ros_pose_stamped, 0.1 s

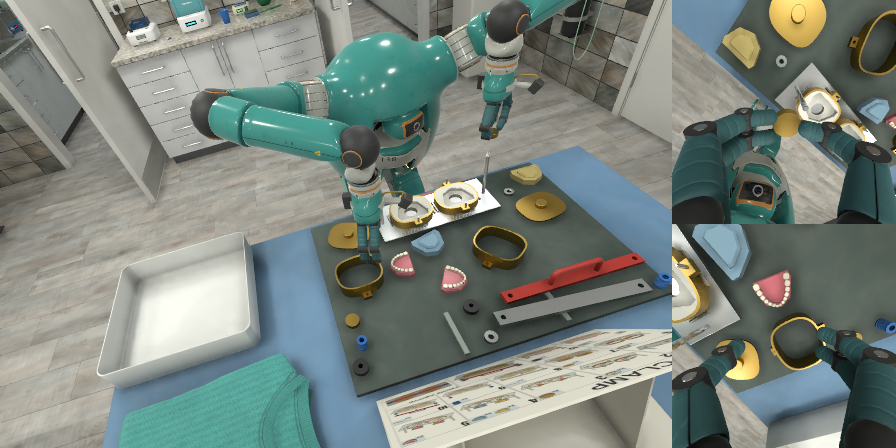R 496 -240 114, 0 0 -100, 87 -49 0, 79, tips 0 -53 146, 12 43 145, -12 43 145. L 383 115 187, 0 0 -100, 58 -81 0, 21, tips 0 23 130, 12 -15 131, -12 -15 131. Base. Camera 988 -393 686, -71 12 -70, 33 93 -18
right_pose: {position: {x: 0.4958, y: -0.2398, z: 0.1143}, orientation: {x: -0.863, y: -0.506, z: -0.002, w: 0.002}}
right_gripper: {position: 0.0789}
right_thumb: {thumb_x: 0.0000, thumb_y: -0.0528, thumb_z: 0.1455}
right_index: {index_x: 0.0115, index_y: 0.0432, index_z: 0.1446}
right_middle: {middle_x: -0.0115, middle_y: 0.0432, middle_z: 0.1446}
left_pose: {position: {x: 0.3829, y: 0.1152, z: 0.1873}, orientation: {x: -0.952, y: -0.306, z: 0.001, w: 0.001}}
left_gripper: {position: 0.0208}
left_thumb: {thumb_x: 0.0000, thumb_y: 0.0231, thumb_z: 0.1302}
left_index: {index_x: 0.0115, index_y: -0.0145, index_z: 0.1311}
left_middle: {middle_x: -0.0115, middle_y: -0.0150, middle_z: 0.1309}
base: {forward: 0.0000, left: 0.0000, turn_left: 0.000}

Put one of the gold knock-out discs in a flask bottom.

right_pose: {position: {x: 0.5069, y: -0.2512, z: 0.1089}, orientation: {x: -0.800, y: -0.600, z: -0.003, w: 0.000}}
right_gripper: {position: 0.0607}
right_thumb: {thumb_x: 0.0000, thumb_y: -0.0448, thumb_z: 0.1445}
right_index: {index_x: 0.0115, index_y: 0.0308, index_z: 0.1309}
right_middle: {middle_x: -0.0115, middle_y: 0.0308, middle_z: 0.1309}
left_pose: {position: {x: 0.3893, y: 0.0772, z: 0.1839}, orientation: {x: -0.994, y: -0.110, z: -0.004, w: 0.002}}
left_gripper: {position: 0.0058}
left_thumb: {thumb_x: 0.0000, thumb_y: 0.0117, thumb_z: 0.1242}
left_index: {index_x: 0.0115, index_y: -0.0055, index_z: 0.1261}
left_middle: {middle_x: -0.0115, middle_y: -0.0065, middle_z: 0.1267}
base: {forward: 0.0001, left: 0.0000, turn_left: 0.000}
